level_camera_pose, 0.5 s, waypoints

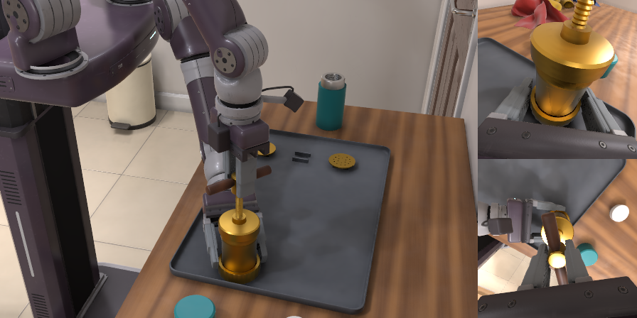R 1 559 787, 0 100 0, 52 0 -85, 26. L 0 717 790, 17 40 -90, -98 0 -18, 73. Base. Camera 749, 0 55 84, 100 0 0
R500640447500600500552500415026 L500679447517540410402500482073 B500500500

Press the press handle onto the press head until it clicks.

R500639447500600500552500415000 L500679447517540410402500482063 B500500501
